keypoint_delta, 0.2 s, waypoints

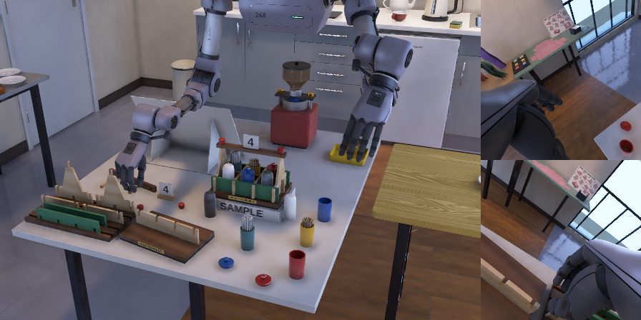R -332 810 1461, -1 100 -3, -44 -3 -90, 19, tips 15 30 125, 22 64 125, 5 64 125, -11 40 66, -27 38 60. L 269 528 1161, -12 98 14, 48 -7 87, 96, tips 15 12 123, 26 -105 124, 5 -106 125, -16 -106 122, -40 -102 103. Base. Camera 966, 0 44 90, 100 1 0

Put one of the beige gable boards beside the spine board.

R458485527500500500500500499t500500500i500500500m500500500r500500500l500500500 L500500500 B500500500
